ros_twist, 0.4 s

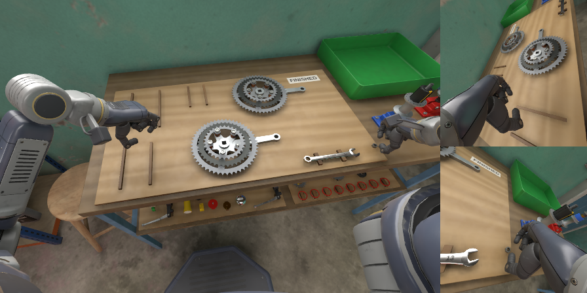R 379 -546 30, 0 0 -100, 90 -43 0, 13, tips 17 27 107, 17 66 108, 7 43 74, -10 40 66, -22 39 60. L 451 143 101, 0 0 -100, -64 77 0, 19, tips 17 -23 106, 17 -71 108, 6 -44 74, -10 -40 66, -21 -39 60. Base. Camera 103 -12 536, 55 -8 -83, -15 -99 0

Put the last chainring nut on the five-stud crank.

right_twist: {linear: {x: 0.012, y: 0.012, z: -0.030}, angular: {x: 0.00, y: 0.00, z: 0.00}}
right_gripper: {position: 0.013}
right_thumb: {thumb_x: 0.000, thumb_y: 0.000, thumb_z: 0.000}
right_index: {index_x: 0.000, index_y: 0.000, index_z: 0.000}
right_middle: {middle_x: 0.000, middle_y: 0.000, middle_z: 0.000}
right_ring: {ring_x: 0.000, ring_y: 0.000, ring_z: 0.000}
right_little: {little_x: 0.000, little_y: 0.000, little_z: 0.000}
left_twist: {linear: {x: 0.000, y: 0.000, z: 0.000}, angular: {x: 0.00, y: 0.00, z: 0.00}}
left_gripper: {position: 0.019}
left_thumb: {thumb_x: 0.000, thumb_y: 0.000, thumb_z: 0.000}
left_index: {index_x: 0.000, index_y: 0.000, index_z: 0.000}
left_middle: {middle_x: 0.000, middle_y: 0.000, middle_z: 0.000}
left_ring: {ring_x: 0.000, ring_y: 0.000, ring_z: 0.000}
left_little: {little_x: 0.000, little_y: 0.000, little_z: 0.000}
cmd_vel: {linear: {x: 0.000, y: 0.000}, angular: {z: 0.000}}
